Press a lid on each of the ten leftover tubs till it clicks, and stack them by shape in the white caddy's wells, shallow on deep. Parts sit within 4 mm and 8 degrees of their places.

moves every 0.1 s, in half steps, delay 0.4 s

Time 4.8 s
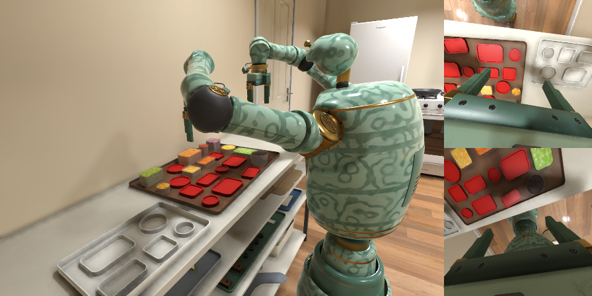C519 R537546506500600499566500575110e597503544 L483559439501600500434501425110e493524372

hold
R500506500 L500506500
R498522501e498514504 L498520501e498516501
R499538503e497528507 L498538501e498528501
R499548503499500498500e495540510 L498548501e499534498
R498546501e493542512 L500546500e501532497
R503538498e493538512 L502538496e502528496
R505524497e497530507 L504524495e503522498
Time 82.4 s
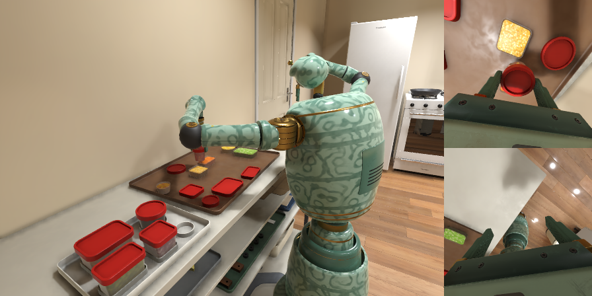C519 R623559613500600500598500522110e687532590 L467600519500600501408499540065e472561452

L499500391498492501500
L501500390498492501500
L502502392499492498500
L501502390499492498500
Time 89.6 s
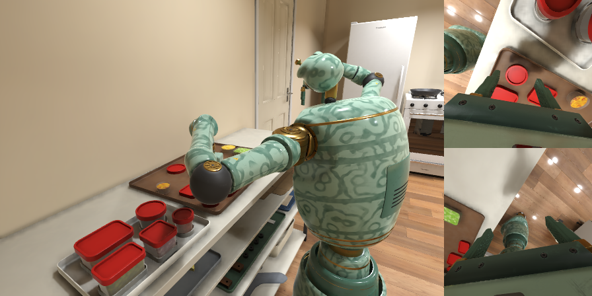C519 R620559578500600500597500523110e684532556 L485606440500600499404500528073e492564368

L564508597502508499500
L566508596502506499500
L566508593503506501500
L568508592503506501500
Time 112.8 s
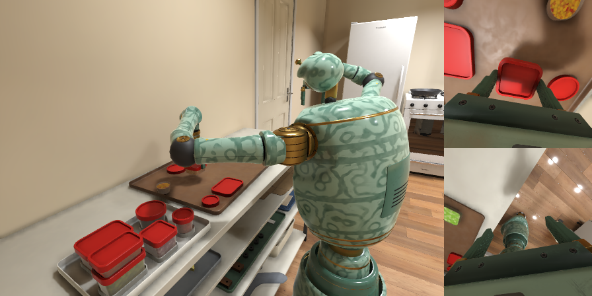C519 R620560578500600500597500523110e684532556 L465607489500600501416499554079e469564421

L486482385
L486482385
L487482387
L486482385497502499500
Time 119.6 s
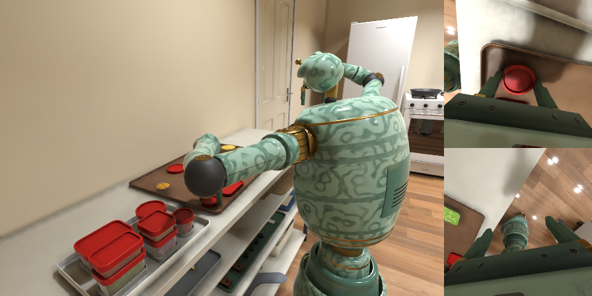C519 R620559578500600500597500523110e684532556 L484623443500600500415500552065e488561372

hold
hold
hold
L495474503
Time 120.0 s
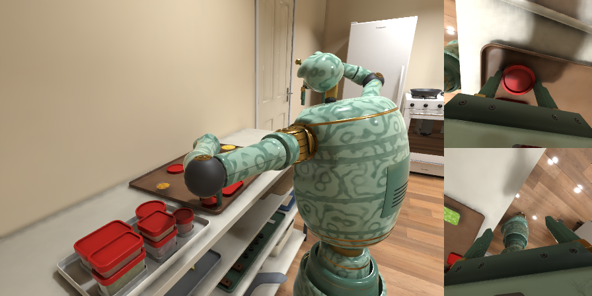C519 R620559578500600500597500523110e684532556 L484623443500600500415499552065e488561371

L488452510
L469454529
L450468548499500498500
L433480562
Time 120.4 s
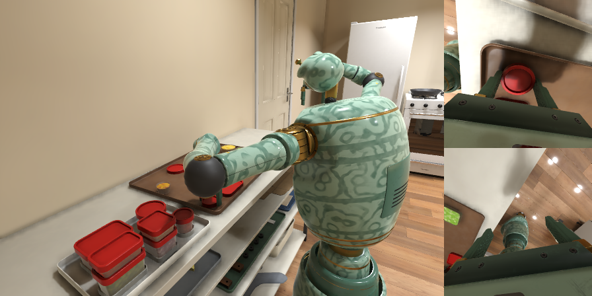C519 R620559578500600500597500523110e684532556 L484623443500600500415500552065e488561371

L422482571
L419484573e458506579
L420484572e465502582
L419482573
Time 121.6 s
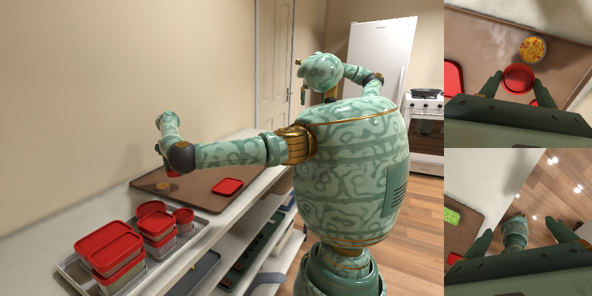C519 R620560578500600500597500523110e684532556 L444608478501600500414501552065e470565412

L458502453
L456506450
L464512459
L479522475
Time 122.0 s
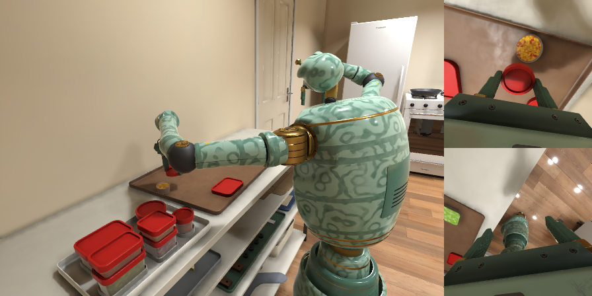C519 R620559578500600500597500523110e684532556 L444608478500600500414500552065e470565412

L490530488
L497534495
L499534498
L502532499
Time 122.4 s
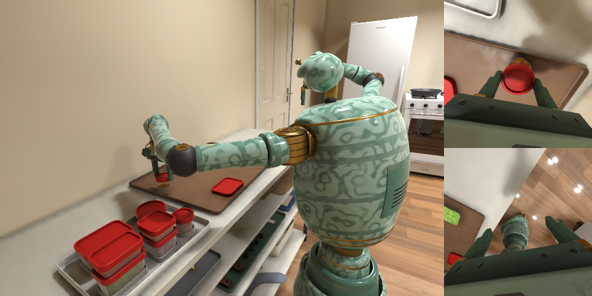C519 R620559578500600500597500523110e684532556 L435611468500600500414500552065e471566407

L502528499
L502530499
L499528498
hold
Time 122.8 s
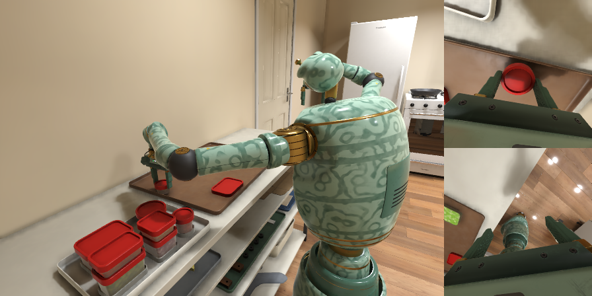C519 R620559578500600500597500523110e684532556 L434617467499600500414499551065e471568406

hold
L501500497
L501478494
L508454483
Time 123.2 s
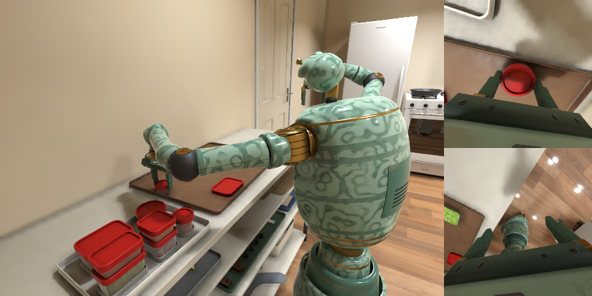C519 R621560578500600500597500523110e684532556 L434618467499600500414499551065e471569406

L520440464
L533448436500502500500
L540462415
L546466404499502498500
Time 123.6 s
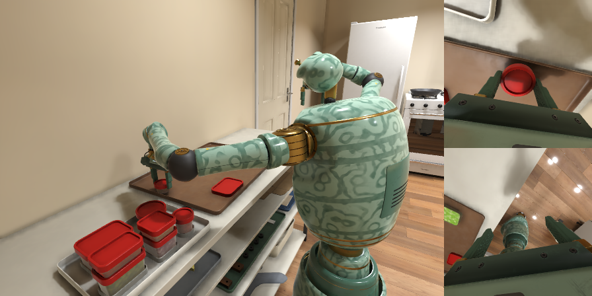C519 R620560578500600500597500523110e684532556 L435614466500600500414500552065e471567405

L549468402499502498500
L549468402499504498500
L549470402
L548478401499502498500
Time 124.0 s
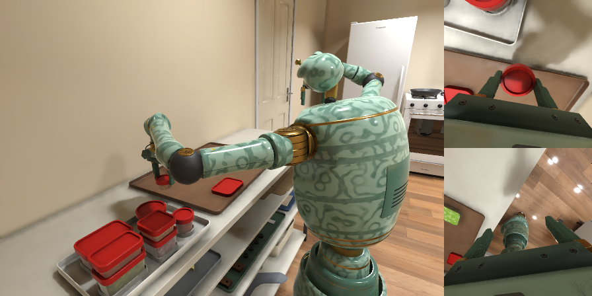C519 R620559578500600500597500523110e684532556 L442605452499600500415499552065e475564393

L550486397499502498500e574498422
L551490398499502498500e580502428
L549494402499502498500e582504436
L542496414499502498500e575502450
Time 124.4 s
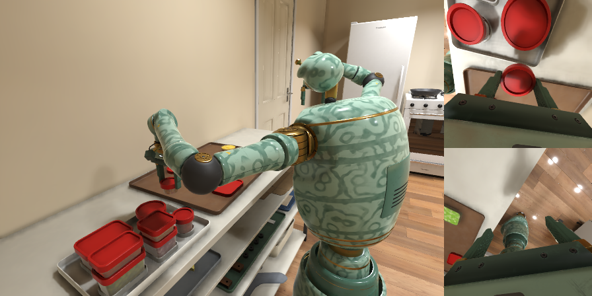C519 R620559578500600500597500523110e684532556 L453599431499600500416499554065e486561374

L533498434e562504463
L518498462
hold
L501500497
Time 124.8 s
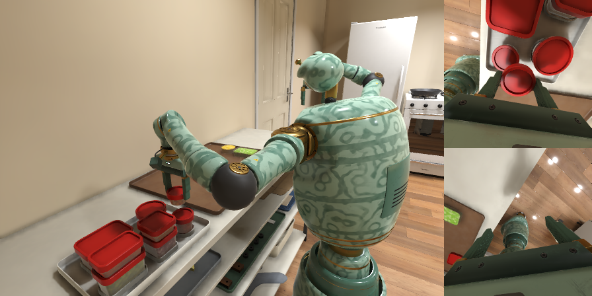C519 R620559578500600500597500523110e684532556 L463597411499600500417499555065e504561357

hold
L502502499
L500514500
L497528499
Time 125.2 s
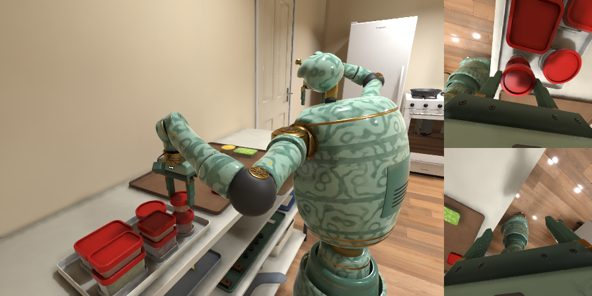C519 R620559578500600500597500523110e684532556 L467597404500600500417500556065e512561352

L499530498
L502524499
L503514501
L500506500500502500500
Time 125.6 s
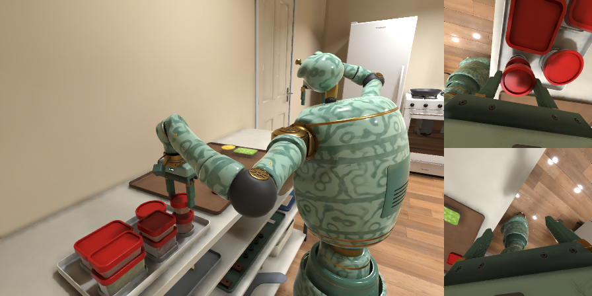C519 R620559578500600500597500523110e684532556 L467600404500600500417500556065e512562352

L500506500
hold
hold
L500502500
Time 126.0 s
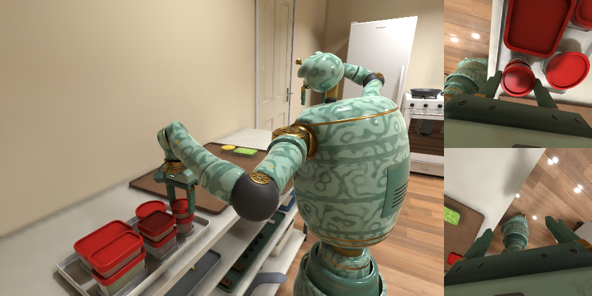C519 R620559578500600500597500523110e684532556 L467603404500600500417500556065e513564352

L501500502
hold
L502500499500500500511
L502500499
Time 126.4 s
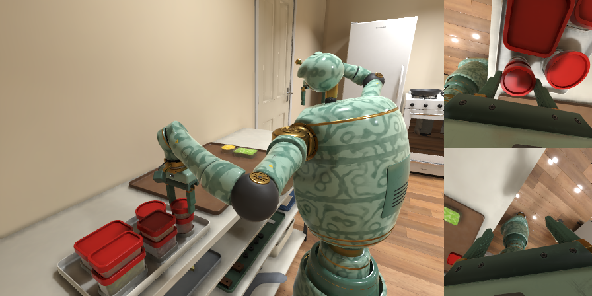C519 R620560578500600500597500523110e684532556 L467603404500600500417500556065e513564352

hold
hold
hold
hold
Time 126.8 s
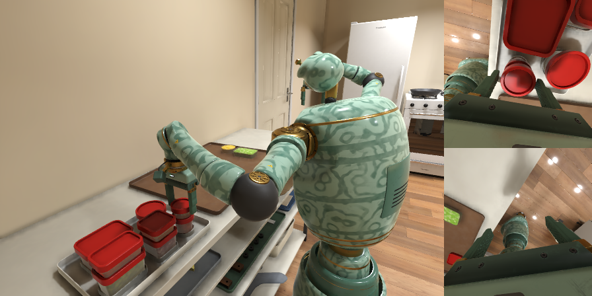C519 R620559578500600500597500523110e684532556 L467603404500600500417500556076e513564352

L502474503e493492504
L506452510e490484504
L517458530
L528480551500498500500
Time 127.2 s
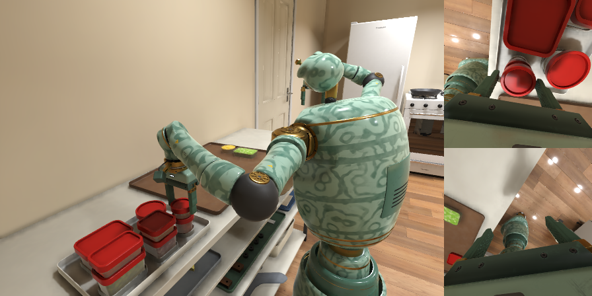C519 R620559578500600500597500523110e684532556 L467603404500600500417500556076e513564352

L540504574
L547518589502498499527
L550526594e443500541
L553528594502498499500e436508548
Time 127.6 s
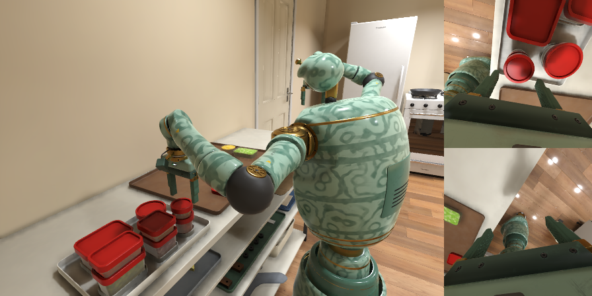C519 R620559578500600500597500523110e684532556 L469596408500600500417500556076e511561353

L553528594
L551530595
L551530595501498497500
L554528596
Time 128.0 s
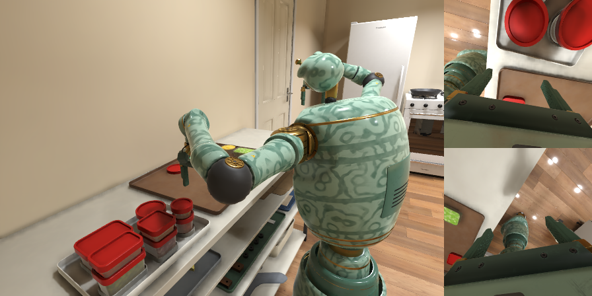C519 R620559578500600500597500523110e684532556 L480601430499600500416500555103e498559362

L553528597500498500500
L550528594
L543524579502498499500e461520603
L534518561
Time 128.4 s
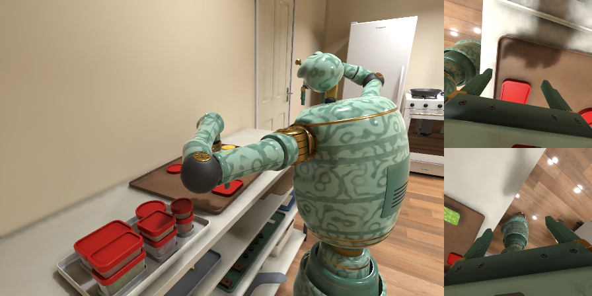C519 R620559578500600501597500523110e684532556 L489607448500600499416500554103e486561375

L519508533
L508504512
L501500502
hold
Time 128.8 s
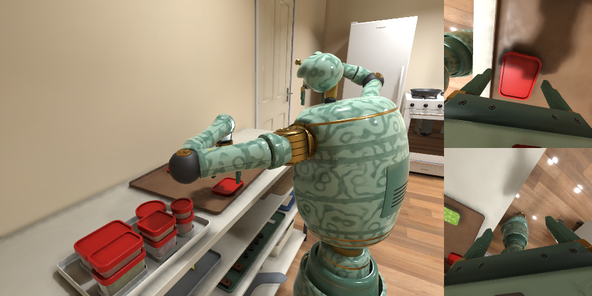C519 R620559578500600500597500523110e684532556 L499612466500600499415500552103e473567399

L499500498
L495514503
L493526504
L495530503
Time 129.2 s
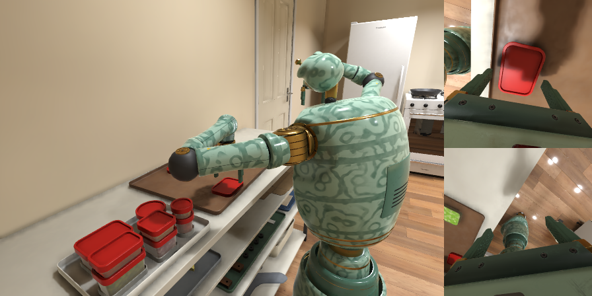C519 R620559578500600500597500523110e684532556 L501613469500600500415500552103e472568405

L498530501503498501500
L500528500
L502524499
L502514499
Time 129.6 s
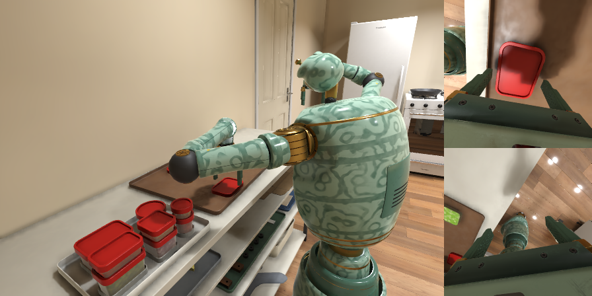C519 R620560578500600500597500523110e684532556 L499618470500600500415500552103e472570404

hold
L500500500
L500500500500500500460
L500500500500500500460
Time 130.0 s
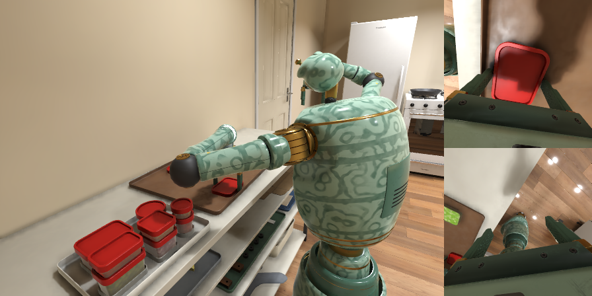C519 R620559578500600500597500523110e684532556 L500623470500600500414500552103e472572404

L500498500500500500460
L502498499500500500490
L502498499500500500490
L500498500500500500490
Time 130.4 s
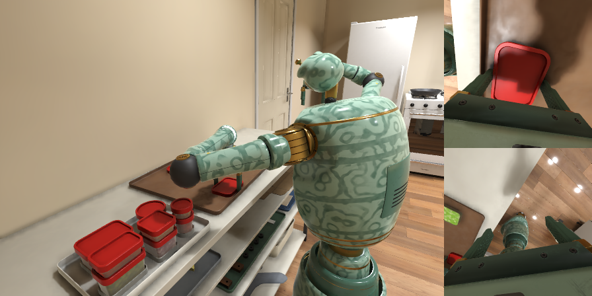C519 R620559578500600500597500523110e684532556 L500623470500600501414500552093e472572403

hold
hold
L501500497
hold
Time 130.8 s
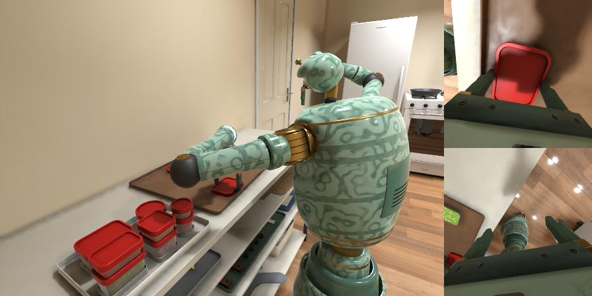C519 R620559578500600500597500523110e684532556 L500623470500600500414500552093e472572404

hold
hold
L500474504498498501500
L503454512498494501500
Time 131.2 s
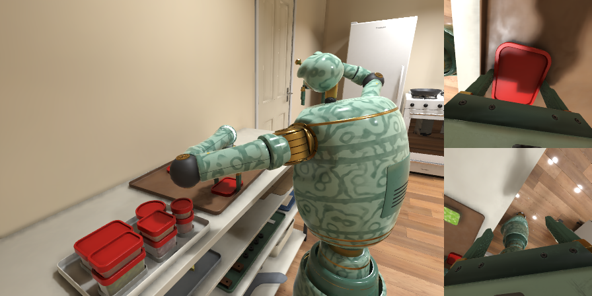C519 R620559578500600500597500523110e684532556 L499623470500600500414500552093e472572404

L508458531499484498500
L511474547499476498500
L514486560500470500500
L516492566501466502500
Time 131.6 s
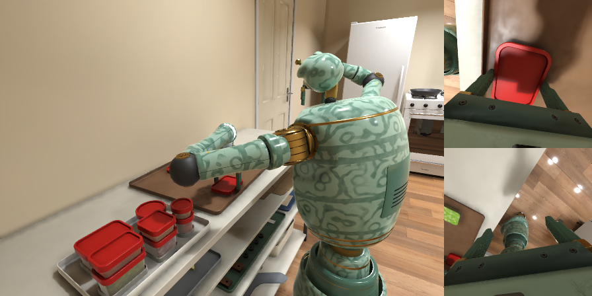C519 R620559578500600500597500523110e684532556 L499619470499600500414499551093e472571404

L518492569500464500500
L516492570500464500500
L516492570500464500500
L516494570503464501500
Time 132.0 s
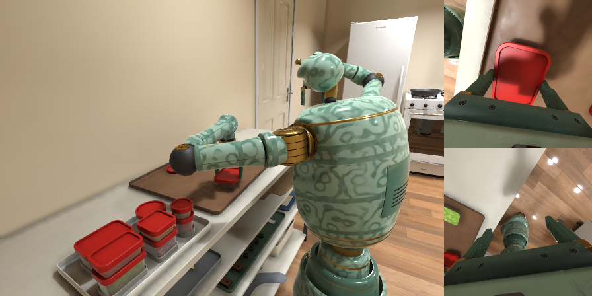C519 R620560578500600500597500523110e684532556 L502615483500600499405500530093e470568421

L518494569503464501500
L518492569502464499500
L515492569502464499500
L515494569503464501500
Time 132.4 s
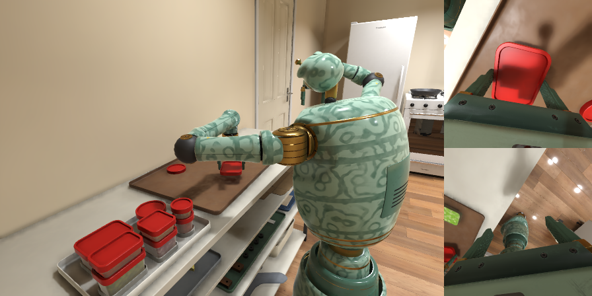C519 R620559578500600500597500523110e684532556 L505613497500600499400500507093e470566433

L516494570501464502500
L516492570501464502500
L516492570503464501500
L515494569503464501500e533496555
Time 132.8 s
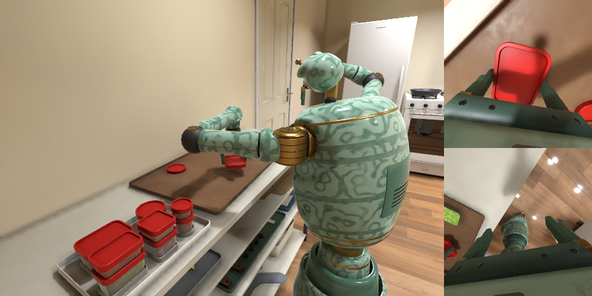C519 R620559578500600500597500523110e684532556 L509612514500600499403500476093e475562451

L515494569502464499500
L516494570502464499500
L516492570503464501500
L518494569503464501500
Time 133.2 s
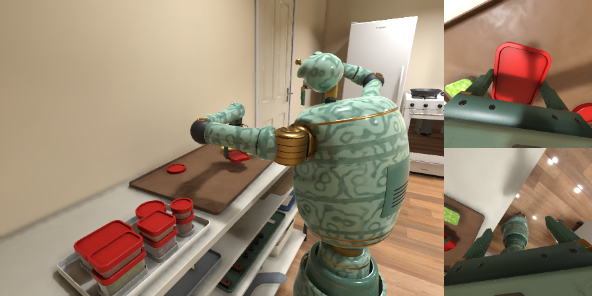C519 R620560578500600500597500523110e684532556 L512611527500600499411499454093e480559462

L515494569503464501500
L514494567503466501500
L513494558503470501500
L511496543503478501500
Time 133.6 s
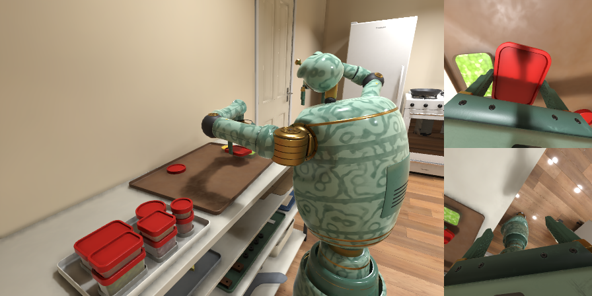C519 R620559578500600500597500523110e684532556 L515609544500600499430499429093e492557477

L505498523500488500500
L500498507500496500500
hold
hold
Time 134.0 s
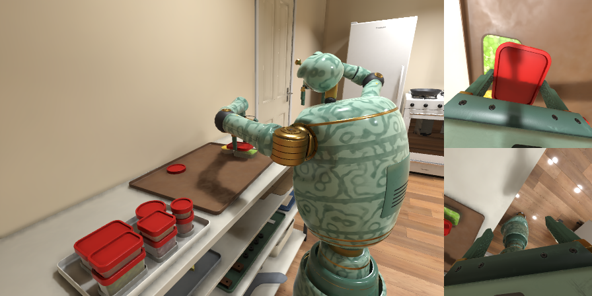C519 R620560578500600500597500523110e684532556 L518608556500600499446499416093e502556485

L521502510502500499500
L537504521
L537510521501498502500
L527518513
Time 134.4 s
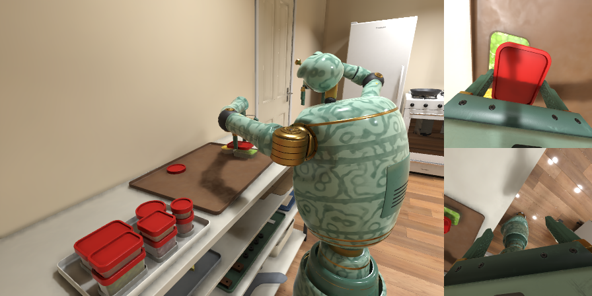C519 R620559578500600500597500523110e684532556 L518608558500600499448499414093e505556488

L513526506
L504528502
L503528501
L502528499
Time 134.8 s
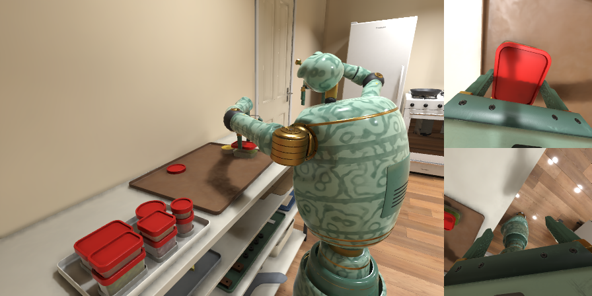C519 R620560578500600500597500523110e684532556 L525611562500600500449500414093e511557491

L499526498
L499528498
hold
L499528498
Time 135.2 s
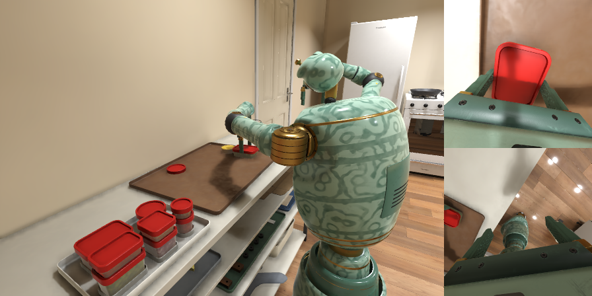C519 R620560578500600500597500523110e684532556 L526617562500600500449500414093e512560492

hold
hold
L499506498
L499484498
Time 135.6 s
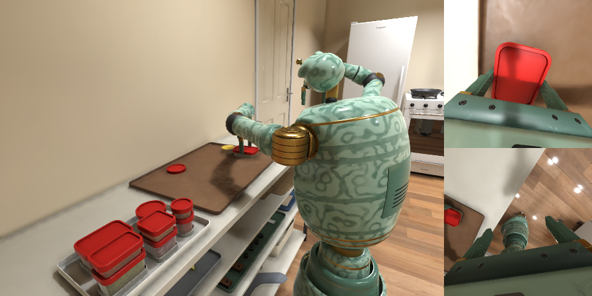C519 R620559578500600501597500523110e684532556 L526617562499600501449500414093e512561492

L497454495499502498500
L494430487
L482442464500508500500
L465466442500516500500
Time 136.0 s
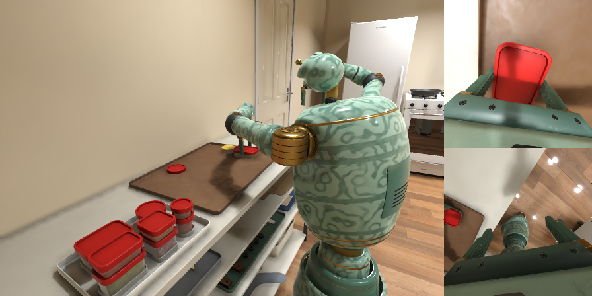C519 R620560578500600500597500523110e684532556 L526617562499600500449500414093e512561492

L449482421500520500500
L444490408499522498500
L442492402497524499500
L442494402497526499500
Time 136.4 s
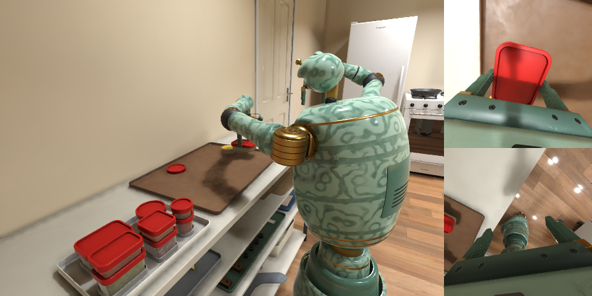C519 R620559578500600500597500523110e684532556 L523606557499600501445500416093e507555489

L442492402497526499500
L442492402497526499500
L440492403498524501500
L440494403498524501500
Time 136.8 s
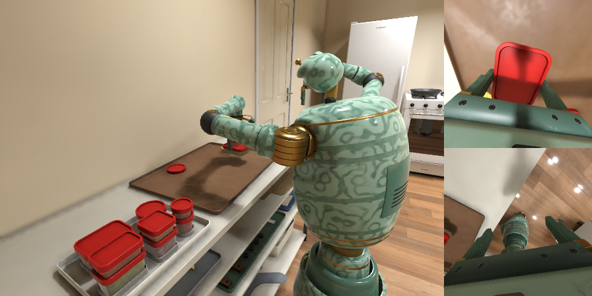C519 R620559578500600500597500523110e684532556 L511604538500600501432501427093e489554473

L441494400497526499500
L441494400497526499500
L440494403498524501500e481520396
L440494403498524501500
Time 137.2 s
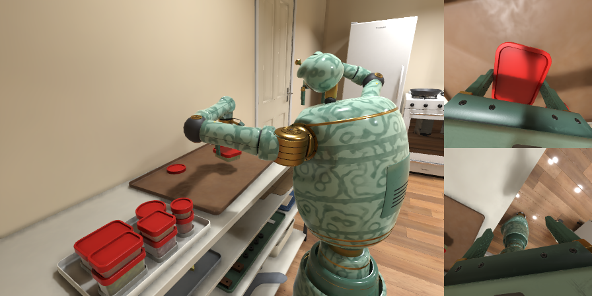C519 R620559578500600500597500523110e684532556 L499602517500600502419501441093e476555452

L439494401498526501500
L442492402498526501500
L442492402498524501500
L442494402498524501500
